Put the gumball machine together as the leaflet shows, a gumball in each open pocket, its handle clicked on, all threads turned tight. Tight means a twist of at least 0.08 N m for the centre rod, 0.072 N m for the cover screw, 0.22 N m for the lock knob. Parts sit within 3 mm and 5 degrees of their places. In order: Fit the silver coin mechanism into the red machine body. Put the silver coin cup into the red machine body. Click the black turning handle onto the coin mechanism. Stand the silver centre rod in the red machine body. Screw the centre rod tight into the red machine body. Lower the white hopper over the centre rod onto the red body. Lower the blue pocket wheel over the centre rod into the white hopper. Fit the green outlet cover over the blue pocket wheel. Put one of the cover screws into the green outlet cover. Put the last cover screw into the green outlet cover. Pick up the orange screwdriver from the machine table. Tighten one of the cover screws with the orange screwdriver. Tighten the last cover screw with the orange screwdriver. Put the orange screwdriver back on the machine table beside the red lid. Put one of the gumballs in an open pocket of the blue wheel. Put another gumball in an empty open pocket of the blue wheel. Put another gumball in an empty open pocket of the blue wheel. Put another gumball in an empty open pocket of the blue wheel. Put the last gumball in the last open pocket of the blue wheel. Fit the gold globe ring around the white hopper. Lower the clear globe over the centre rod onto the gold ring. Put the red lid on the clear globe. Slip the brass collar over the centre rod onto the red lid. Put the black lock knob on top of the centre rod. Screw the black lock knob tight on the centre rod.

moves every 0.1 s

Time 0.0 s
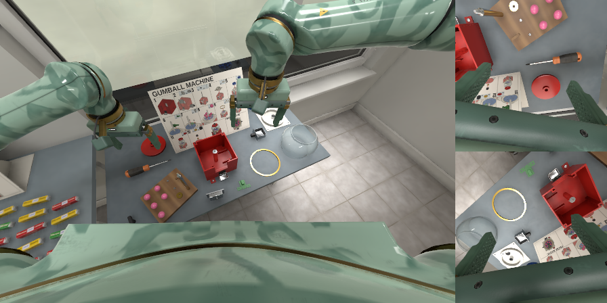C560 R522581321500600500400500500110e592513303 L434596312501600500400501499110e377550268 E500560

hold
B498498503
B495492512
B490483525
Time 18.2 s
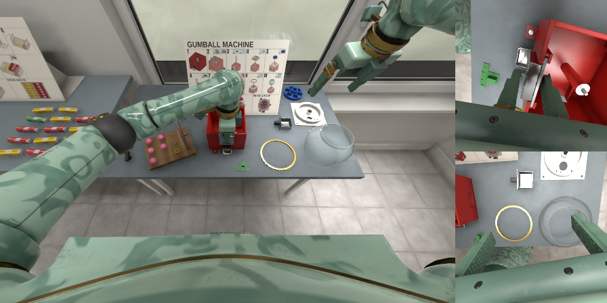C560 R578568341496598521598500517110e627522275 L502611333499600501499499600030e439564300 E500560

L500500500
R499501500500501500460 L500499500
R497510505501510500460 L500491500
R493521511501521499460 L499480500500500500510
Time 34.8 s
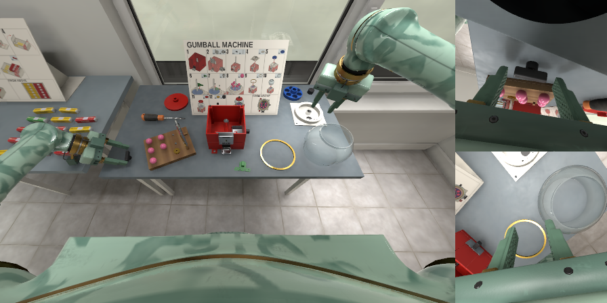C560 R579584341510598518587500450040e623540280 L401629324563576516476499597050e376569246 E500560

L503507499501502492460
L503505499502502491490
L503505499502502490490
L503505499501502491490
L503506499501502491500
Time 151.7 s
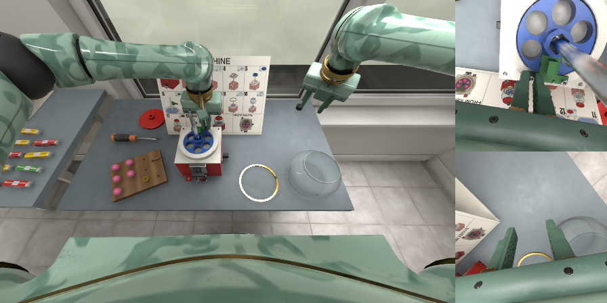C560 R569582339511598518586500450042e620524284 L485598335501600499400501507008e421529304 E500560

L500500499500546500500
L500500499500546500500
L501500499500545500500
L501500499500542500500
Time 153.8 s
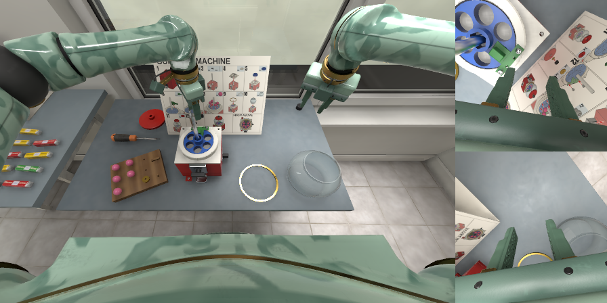C560 R569582339511598518586500449042e620524284 L473591344500600500452500588047e416532303 E500560

L449509516500506501500
L448514509500508501500
L448518504500509501500
L448520501500510501500
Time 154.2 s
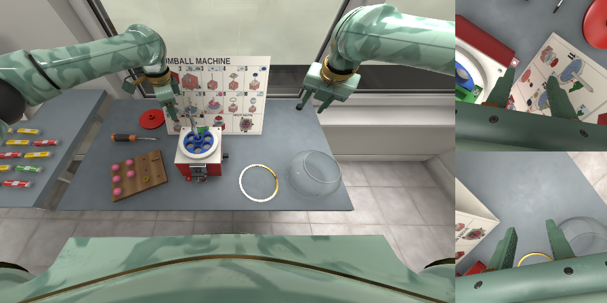C560 R569582339511598518586500450042e620524284 L452597348499600500463500593047e404536297 E500560

L449521499500510502500
L449522498500510502500
L450522498500510502500
L450523498500511501500
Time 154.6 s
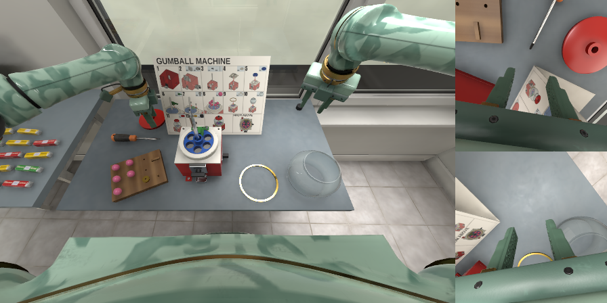C560 R569582339511598518586500450042e620524284 L430606348497600500478500597047e394542289 E500560

L451523497500511501500
L451523497500510501500
L451523497500510501500
L453522498500510501500
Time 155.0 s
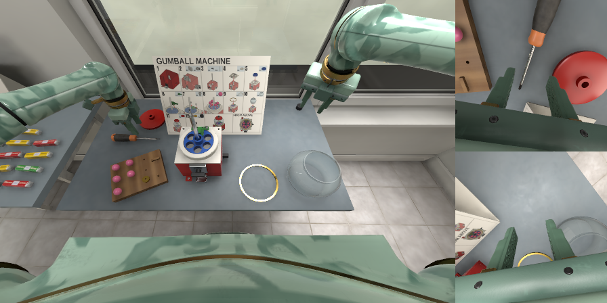C560 R569582339511598518586500450042e620524284 L412615347496600500491500600047e387547281 E500560

L462518498500509502500
L473512498500506501500
L487506499500503501500
hold
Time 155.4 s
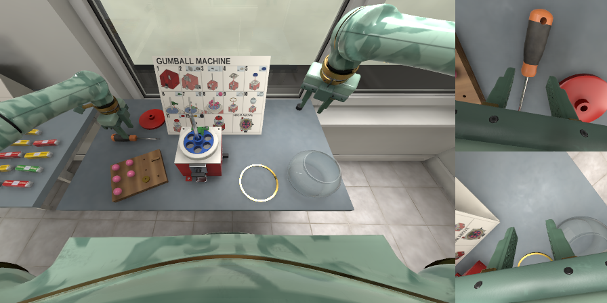C560 R569582339511598518586499449042e620524284 L400621347494600500500500600047e385549278 E500560

L500500500
hold
L500500499
L501507499
L501515498
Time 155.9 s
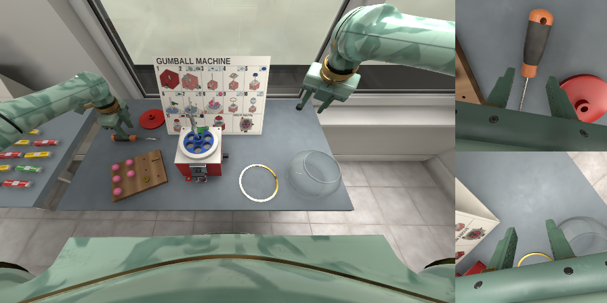C560 R569582339511598518586499449042e620524284 L400622347494600500500500600047e385550278 E500560

L501519498500501499500
L500519498
L500517499
L500514500
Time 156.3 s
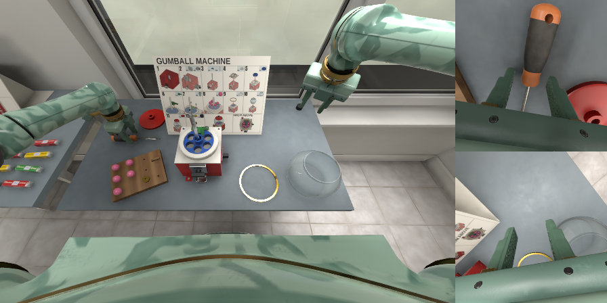C560 R569582339511598518586499450042e620524284 L400630346495600500501500600047e387554279 E500560

L501508500
hold
hold
L500499499500500500460
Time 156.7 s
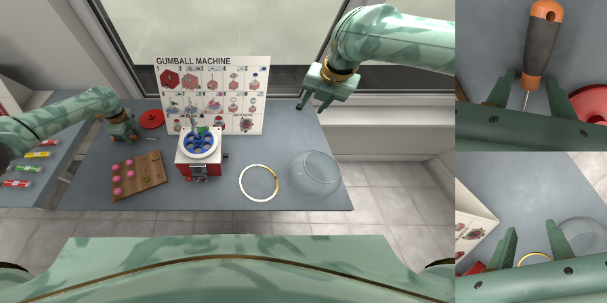C560 R569582339511598518586499450042e620524284 L400632346495600500501500600047e388555279 E500560

L500499499500500500460
L500500499500500500468
hold
L500499500
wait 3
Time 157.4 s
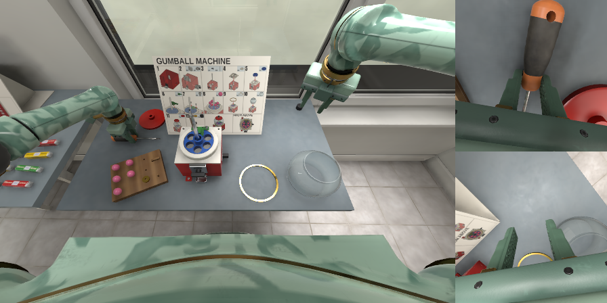C560 R569582339511598518586499449042e620524284 L400632346495600500501500600026e388555279 E500560

L500488499
L501476498500498500500
L507468493495488500500
L515468486490478500500
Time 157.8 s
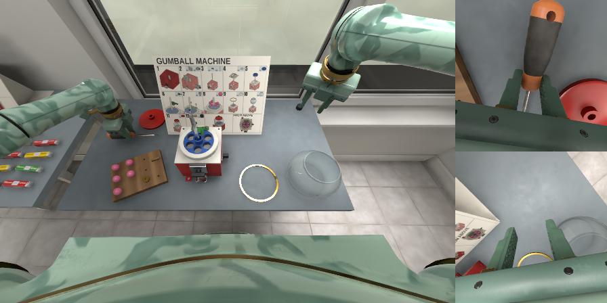C560 R569582339511598518586499449042e620524284 L402625345495600498494502600026e386551279 E500560

L521472482486471501500e506483513
L523477479484467501500e508484514
L524480478483465500500e509487514
L525481478483464500500e508488511
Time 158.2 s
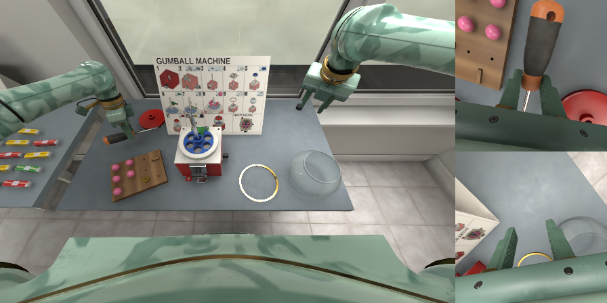C560 R569582339511598518586499449042e620524284 L411615337501597476452521585026e388545283 E500560

L526482479483464500500
R498499499500500501512 L527482480483464500500
R487497495500498503500 L527483480483465500500
R472494490500495506500 L527483480483465500500
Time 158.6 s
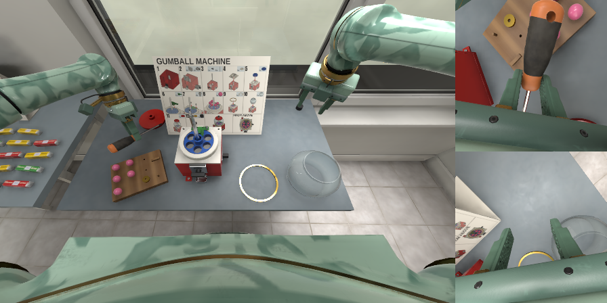C560 R567582338509598518587501450054e620524284 L421608329518589458418537544026e389541285 E500560

R457492484500492509500 L527484481483464499500
R449490481499490511500 L527484482484465499500
R444489480499489512500 L528484483484465500500
R442488479499489513500 L528484483483464500500
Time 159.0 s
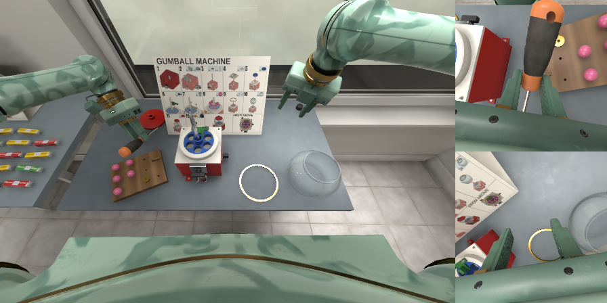C560 R547578332493598518592513462054e616524288 L433601322541579454410542491026e385538282 E500560

R442489479499490513500 L528484484483464499500
R442489479500490513500 L527484485483464499500
R442488478500489513500 L527484485484464499500
R442488478499489513500 L527484486484464499500
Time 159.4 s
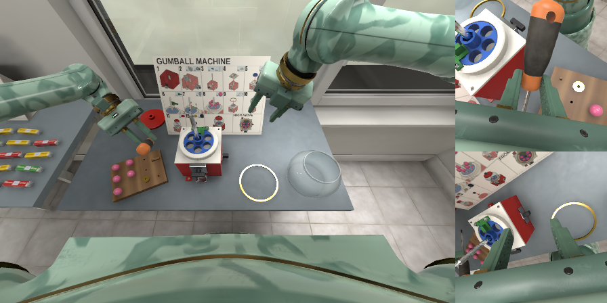C560 R526574324476596516592528474054e608525294 L442596316561569461424535445026e379537273 E500560

R443488479499489513500 L527484487484464500500e483493474
R443488480499490513500 L526485487483464500500e484492473
R442489479499490513500 L525485487483464499500e485493472
R442490479500490513500 L523485488484465499500
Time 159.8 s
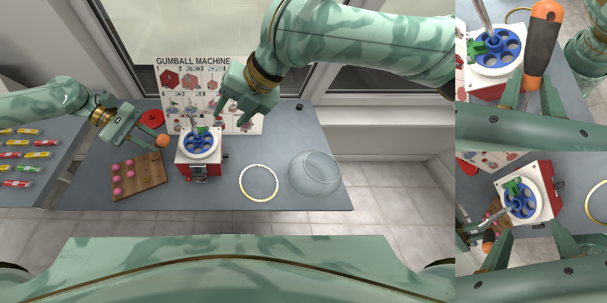C560 R500569315456589508589545488054e596528301 L454589310577562483468515407026e372534263 E500560

R443492479500491512500 L519488490487471499500
R445493481500492510500e463508512 L515491493491479499500
R456496485500494508500 L508495496495488500500
R468498489500496506500 L503497498498495500500
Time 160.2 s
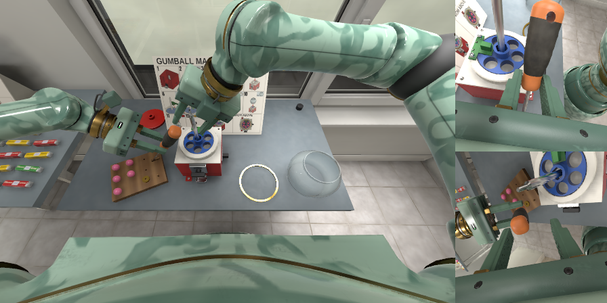C560 R478567307443582502582557498054e581531306 L460586307580560500499501400026e369532256 E500560

R484499494500498504500
R494499498
hold
hold
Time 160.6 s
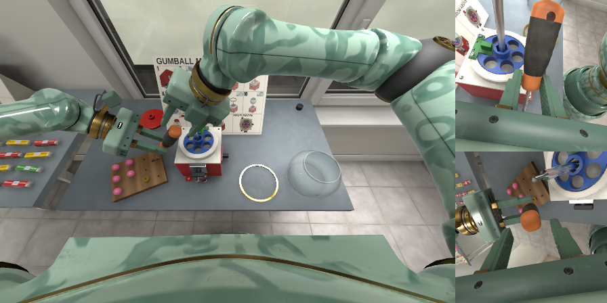C560 R474566306441581501581559500054e578532307 L460585307580560500500501400026e369532256 E500560

R496506501499499501500
R491513502499498501500
R488517502499498501500
R487517501499499501500
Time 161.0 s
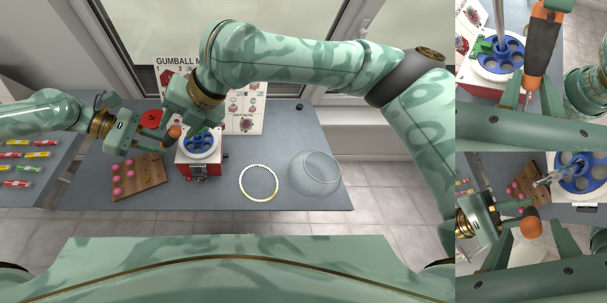C560 R471571306440580499580560501054e576537307 L460586307580560500499501400026e369532256 E500560

R487517500
R487517500
R488516500
R489513499
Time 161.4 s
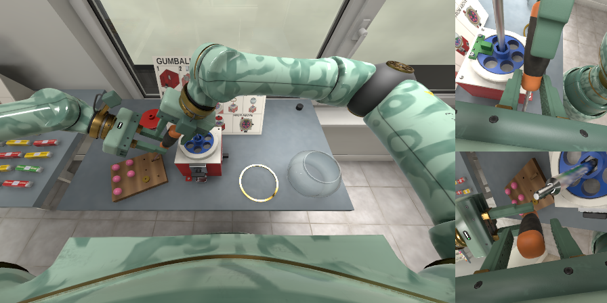C560 R466577307440580498580561500054e571542307 L460585307580560500499501400026e369532256 E500560

R493508499
hold
hold
hold
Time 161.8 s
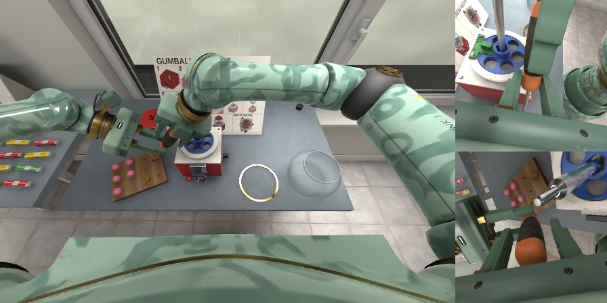C560 R463580306439580498580561500054e569543307 L460585307580560500499501400026e369532256 E500560

R501499500500500500460
R501499500500500500460
R500499500500500500460
R500500499500500500490
R500500499500500500490
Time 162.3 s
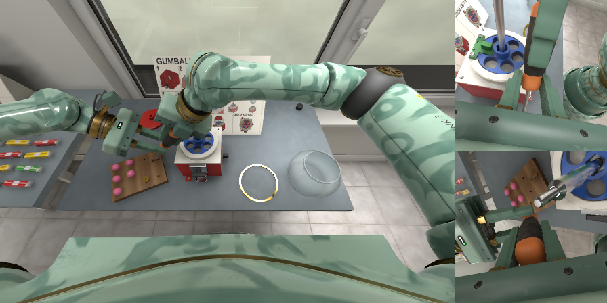C560 R463580306439580498580561500029e569543307 L460585307580560500499501400026e369532256 E500560

R500500499500500500490
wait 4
L501499500500500500520
hold
hold
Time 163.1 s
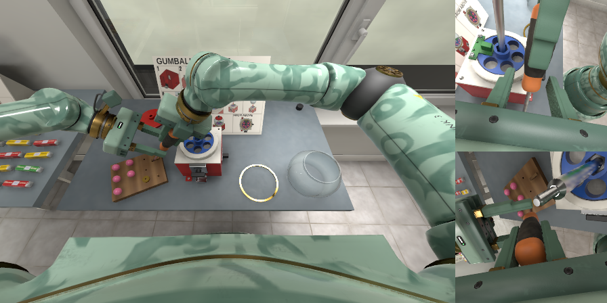C560 R463580306440580498580560500029e569543307 L461585307580560500499501400046e369532256 E500560

R500499500
L496497499
L489492499
R500494502502495498500 L482486500
R499486507505488494500 L477483500
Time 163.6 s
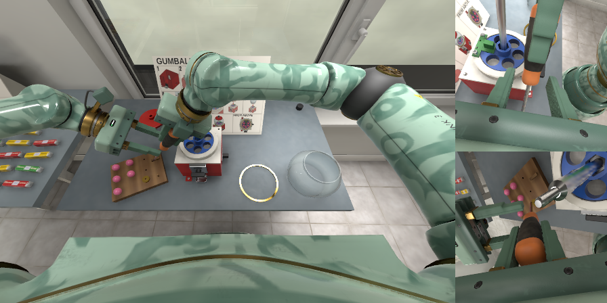C560 R463580307440580497580560503029e568543307 L456582307580560500499501400046e368532253 E500560

R499477513508480490500 L477483500
R499472518510474487500 L481486500
R501472521510470486500 L489491500
R504475524511469485500 L496496499
